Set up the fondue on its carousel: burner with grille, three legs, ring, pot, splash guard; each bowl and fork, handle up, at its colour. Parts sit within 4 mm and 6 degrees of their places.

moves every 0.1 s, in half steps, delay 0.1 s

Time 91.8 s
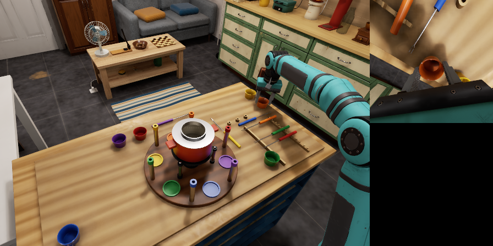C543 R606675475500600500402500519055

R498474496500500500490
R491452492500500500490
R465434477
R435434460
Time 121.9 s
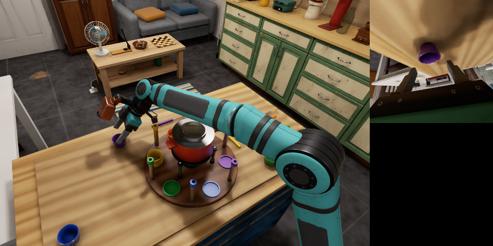C543 R437668405439577479533500405075

R504524501
R503510499
hold
hold
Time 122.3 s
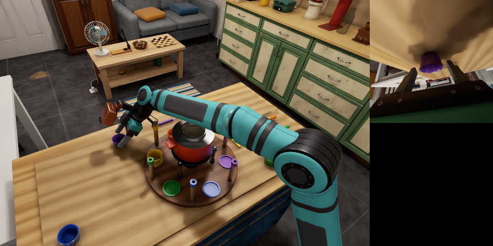C543 R437673405439577479533500405075

hold
R503496499500500500460
R503496499500500500460
R503496499500500500460
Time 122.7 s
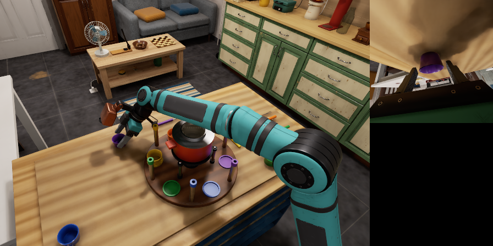C543 R437673405439577479533500405055

R503496499500500500490
R503492499500500500490
R504474501499500502490
R508448503
R522418510499500504500
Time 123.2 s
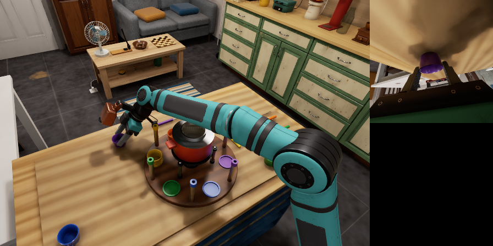C543 R437671405439577479533500405054

R537398517498502506500
R558388521496502509500
R573388519495504511500
R586392511497504512500
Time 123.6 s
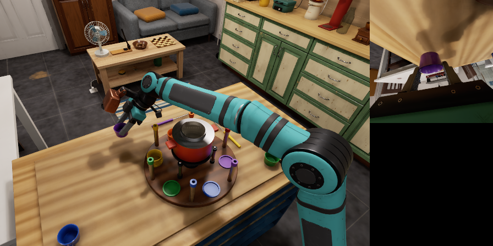C543 R444655408436574479532500405054

R596400503498504511500
R602408490496504509500
R608416484497504508500
R612426475497504508500
